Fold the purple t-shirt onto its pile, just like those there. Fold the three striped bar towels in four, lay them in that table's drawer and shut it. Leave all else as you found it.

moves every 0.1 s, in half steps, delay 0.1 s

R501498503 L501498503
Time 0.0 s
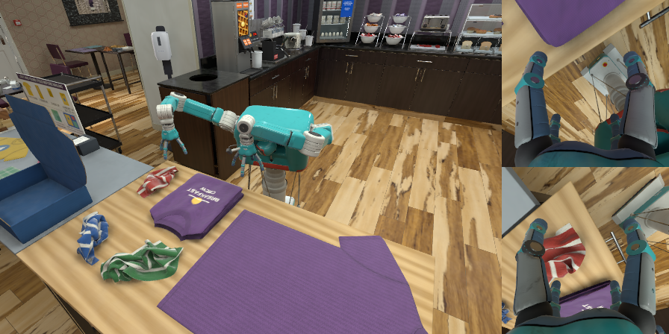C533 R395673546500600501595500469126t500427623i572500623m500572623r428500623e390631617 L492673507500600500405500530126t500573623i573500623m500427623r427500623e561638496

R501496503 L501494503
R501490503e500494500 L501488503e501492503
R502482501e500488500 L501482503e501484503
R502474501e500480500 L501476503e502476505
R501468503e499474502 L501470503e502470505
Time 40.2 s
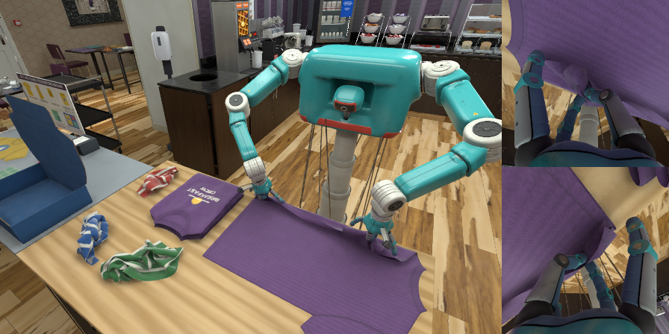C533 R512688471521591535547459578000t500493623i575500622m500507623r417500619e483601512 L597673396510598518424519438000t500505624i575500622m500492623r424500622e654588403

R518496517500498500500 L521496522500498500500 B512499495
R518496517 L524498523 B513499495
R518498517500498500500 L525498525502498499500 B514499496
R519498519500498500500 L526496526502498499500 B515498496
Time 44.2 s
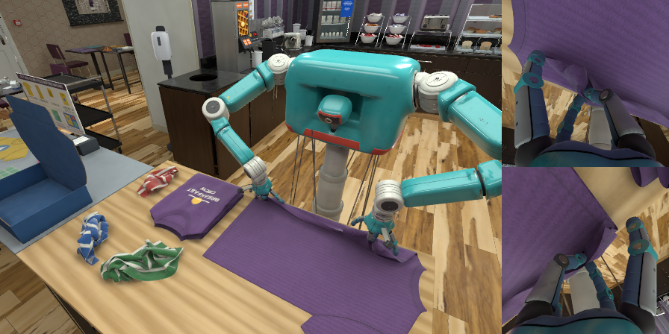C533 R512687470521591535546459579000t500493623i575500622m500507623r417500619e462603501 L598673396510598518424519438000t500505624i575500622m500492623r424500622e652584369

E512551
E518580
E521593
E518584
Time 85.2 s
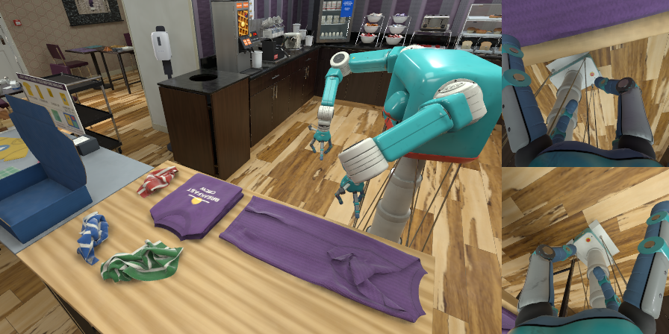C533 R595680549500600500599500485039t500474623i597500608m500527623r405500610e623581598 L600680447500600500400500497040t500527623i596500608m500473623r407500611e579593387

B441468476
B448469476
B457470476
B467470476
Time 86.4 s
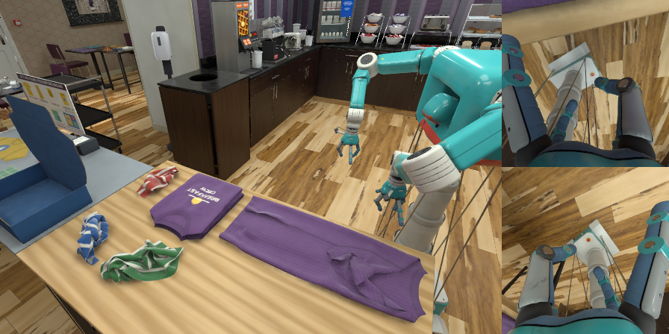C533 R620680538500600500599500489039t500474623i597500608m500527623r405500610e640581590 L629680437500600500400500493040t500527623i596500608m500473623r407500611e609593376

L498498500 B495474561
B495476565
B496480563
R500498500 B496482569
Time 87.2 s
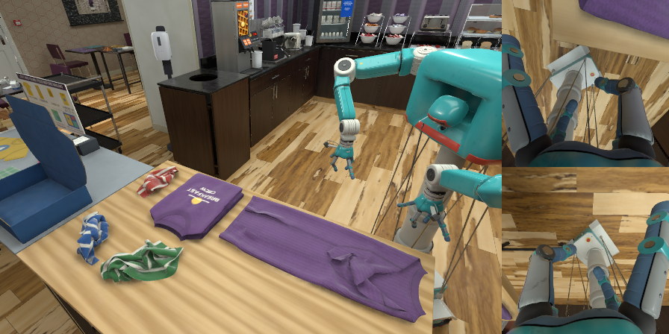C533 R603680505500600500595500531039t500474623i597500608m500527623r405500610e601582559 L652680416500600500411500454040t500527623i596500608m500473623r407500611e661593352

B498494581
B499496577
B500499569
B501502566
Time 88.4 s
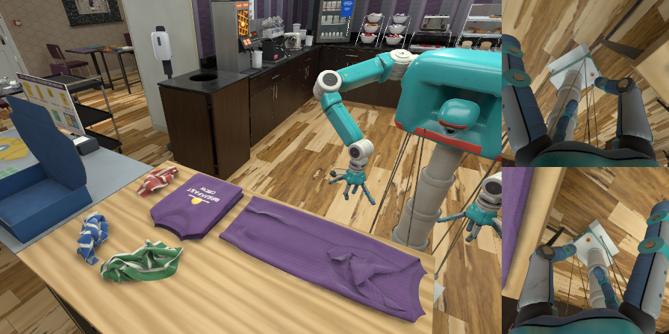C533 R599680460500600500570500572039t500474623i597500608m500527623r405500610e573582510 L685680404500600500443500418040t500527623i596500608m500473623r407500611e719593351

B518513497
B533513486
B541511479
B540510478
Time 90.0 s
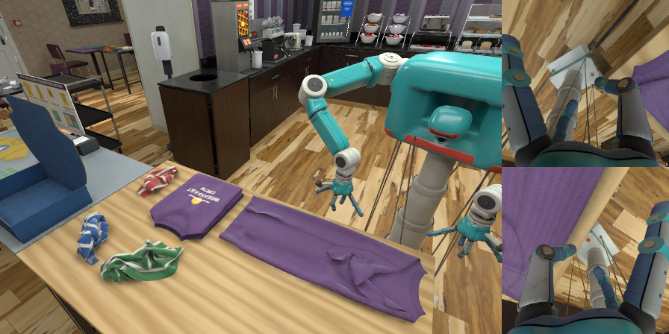C533 R582680445500600500571500571039t500474623i597500608m500527623r405500610e556582496 L667680389500600500443500418040t500527623i596500608m500473623r407500611e701593335

B495500500
B480500500
B465499504
B459498512
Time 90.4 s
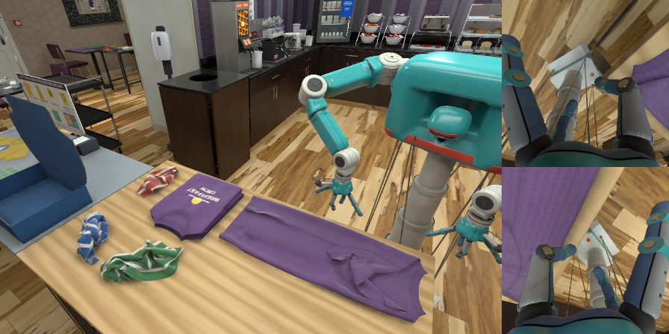C533 R585681449501600501572499569039t500474623i597500608m500527623r405500610e563581502 L668681391501600501441501419040t500527623i596500608m500473623r407500611e705593339

B464498509
B477498507
B492498504
B499498494
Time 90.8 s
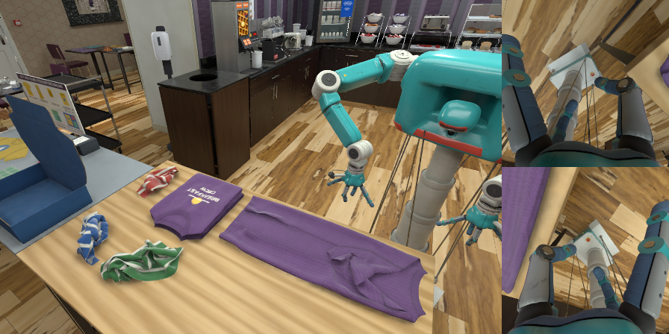C533 R597680457500600500571500570039t500474623i597500608m500527623r405500610e570582507 L681680400500600500442500418040t500527623i596500608m500473623r407500611e714593345

B499498482
B499498468
B500497458
R499498501 L497498500 B501495448
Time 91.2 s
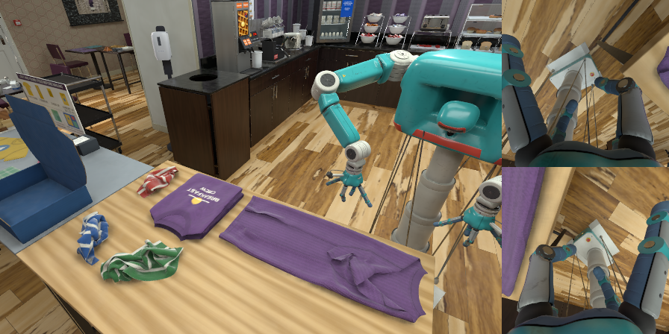C533 R596680462500600500575500566039t500474623i597500608m500527623r405500610e573582515 L677680400500600500438500422040t500527623i596500608m500473623r407500611e706593344

B501495439
B501494433
R503498502 B500492433
B500489430
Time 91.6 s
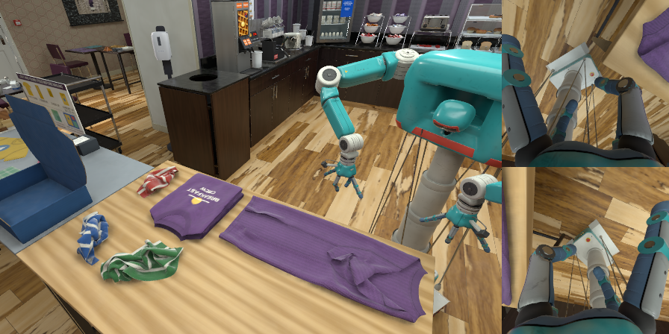C533 R595680479500600500586500551039t500474623i597500608m500527623r405500610e583582536 L663680403500600500425500434040t500527623i596500608m500473623r407500611e680593343

B501487423
L499498502 B502485419
B502482423
B502480426
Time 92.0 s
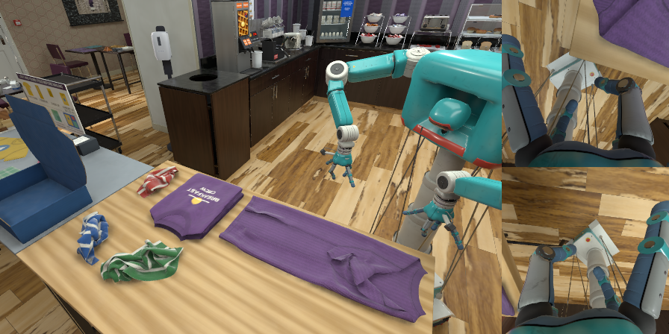C533 R599680500500600500595500530039t500474623i597500608m500527623r405500610e601582559 L647680411500600500411500454040t500527623i596500608m500473623r407500611e648593348

R500496500 B501477431
B501474437
B501472439
B500470445
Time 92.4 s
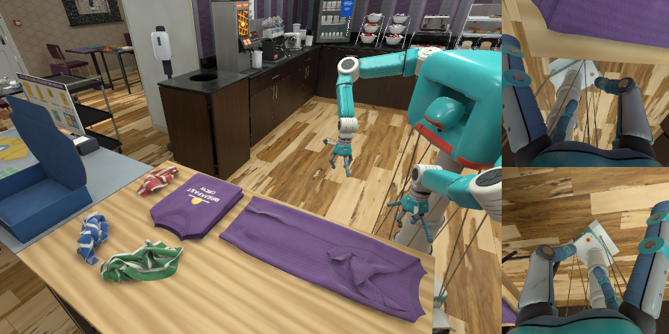C533 R606680519500600500600500508039t500474623i597500608m500527623r405500610e621581576 L633680421500600500403500475040t500527623i596500608m500473623r407500611e621593359

B500468455
B500466459
B499464471
B498462485
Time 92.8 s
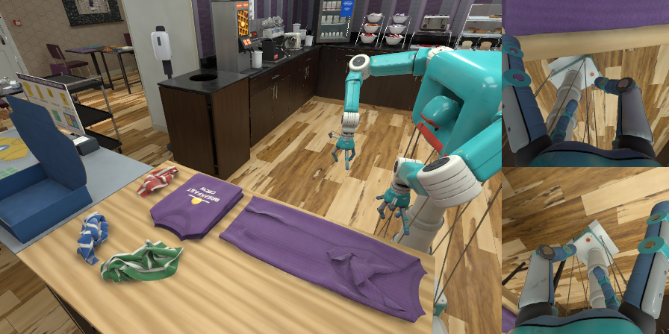C533 R612680531500600500600500493039t500474623i597500608m500527623r405500610e633581583 L624680430500600500401500490040t500527623i596500608m500473623r407500611e605593369

L504498498 B498462487
R504496498 B499461492
B505460500
L500498500 B517460506
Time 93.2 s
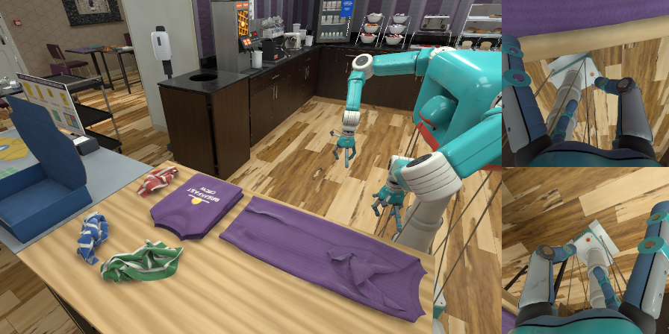C533 R613680534500600500599500488039t500474623i597500608m500527623r405500610e637581586 L622680432500600500400500494040t500527623i596500608m500473623r407500611e598593373

B531460516
B542462520
B550463521
B556464521
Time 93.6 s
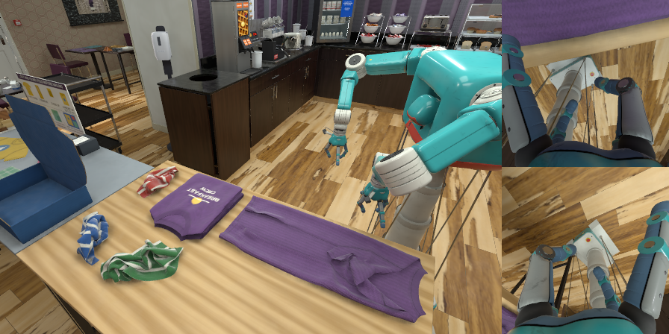C533 R598680539500600500599500486039t500474623i597500608m500527623r405500610e620581591 L604680438500600500400500496040t500527623i596500608m500473623r407500611e579593379

B558465522
B556466522
R500498498 B551467522
B543467523
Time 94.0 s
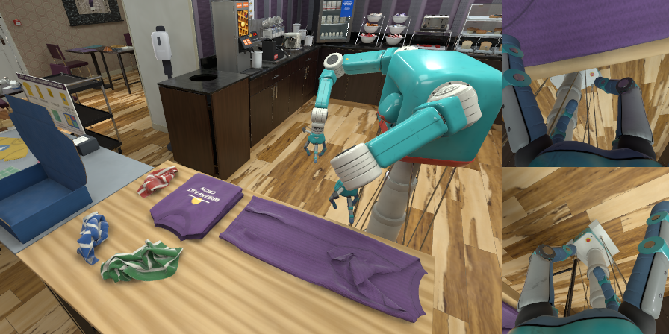C533 R573680546500600500599499486039t500474623i597500608m500527623r405500610e596582597 L579680444500600500400500496040t500527623i596500608m500473623r407500611e554593385

L506496497 B533468523
B520468524
B508468526
B507468536
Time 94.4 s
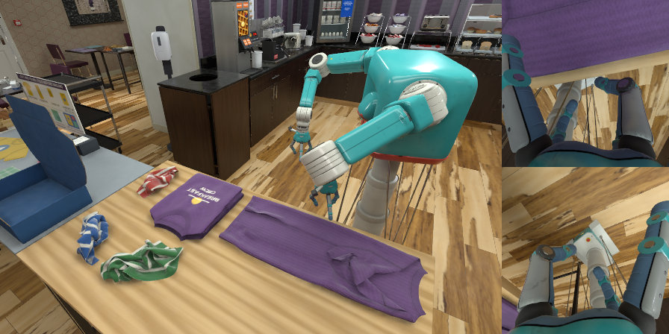C533 R561680549501600500599499486039t500474623i597500608m500527623r405500610e584582599 L567680447500600500400500496040t500527623i596500608m500473623r407500611e545593386

B516470546
B527471565
R490502499 L492502499 B535473582
R496498496 B539474592
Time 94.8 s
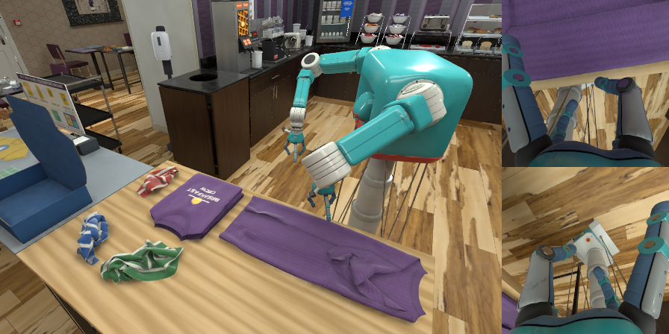C533 R546680544500600500600500494039t500474623i597500608m500527623r405500610e562582596 L561680443500600500401500488040t500527623i596500608m500473623r407500611e544593380

B540477592
B536481584
B530483576
B520485561
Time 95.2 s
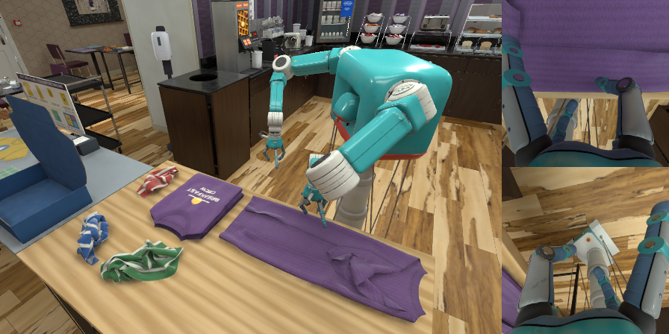C533 R520680531500600500599500513039t500474623i597500608m500527623r405500610e528582586 L553680435500600500405500470040t500527623i596500608m500473623r407500611e548593370

B509486542
hold
R508496502 L504496501
hold
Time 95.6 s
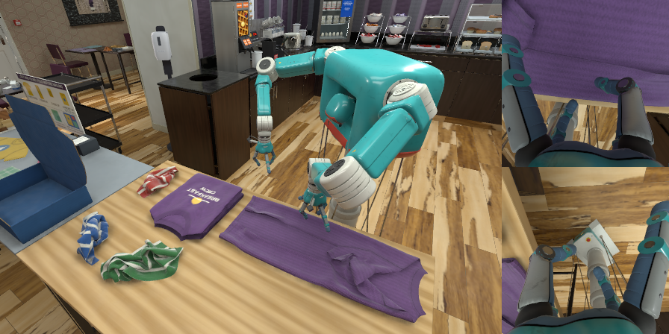C533 R513680524500600500598500522039t500474623i597500608m500527623r405500610e518582580 L555680431500600500408500462040t500527623i596500608m500473623r407500611e554593367

hold
hold
hold
hold
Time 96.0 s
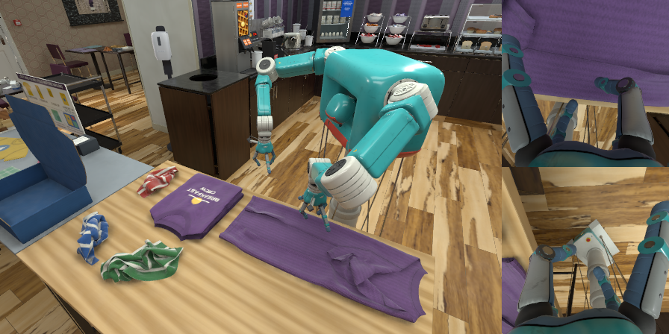C533 R513680524500600500598500522039t500474623i597500608m500527623r405500610e518582580 L554680431500600500408500462040t500527623i596500608m500473623r407500611e554593367

hold
hold
L510494482500506500500t500502500m500498500 B500500500
L521488462500514500500
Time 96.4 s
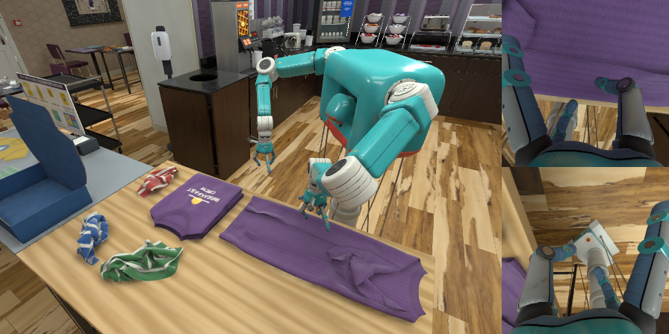C533 R513680524500600500598500522039t500474623i597500608m500527623r405500610e518582580 L554680431500600500407500462040t500527623i596500608m500473623r407500611e555593366

L528486445500520500500t500501500
L533486434500524500500e539458451
L536486428500526500500e546452451
L532488427500526500500e551452452
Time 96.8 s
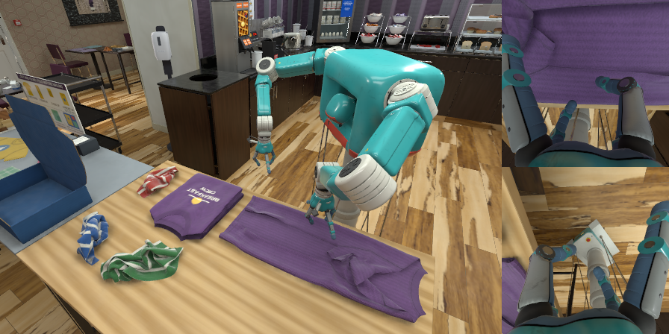C533 R513680524500600500598500522039t500474623i597500608m500527623r405500610e518582580 L560678420500600500403500475044t500529623i596500608m500472623r407500611e560587358

L531492425500526500500e556456457
L530496427500526500500e556456461
L530496427500528502500e554456469
L530498427500530502500
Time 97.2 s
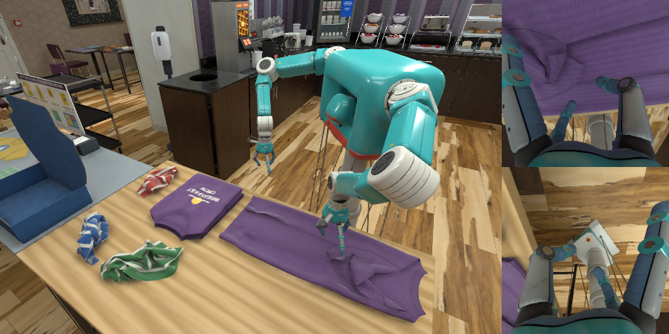C533 R513680524500600500598500522039t500474623i597500608m500527623r405500610e518582580 L567677402500600500400500497044t500528623i596500608m500472623r407500611e575574347

L528504426500532500500e563468475
L527508424500532500500e569474476
L525510424500532500500e564476481
L525512426500532500500e556478486
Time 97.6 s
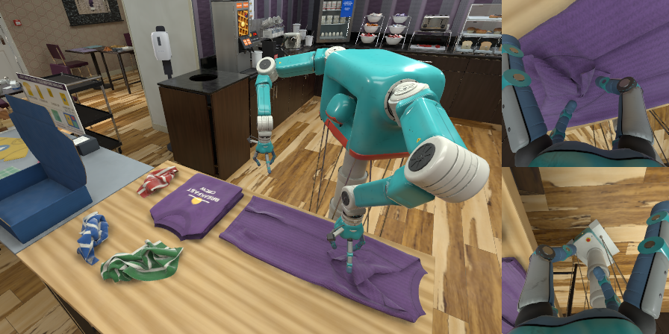C533 R513680524500600500598500522039t500474623i597500608m500527623r405500610e518582580 L573678385500600500402500521044t500528623i596500608m500472623r407500611e590567342

L521514431500530500500e545486491
L518514438500528500500e538494494
L515510452500522500500
L512508466500516500500
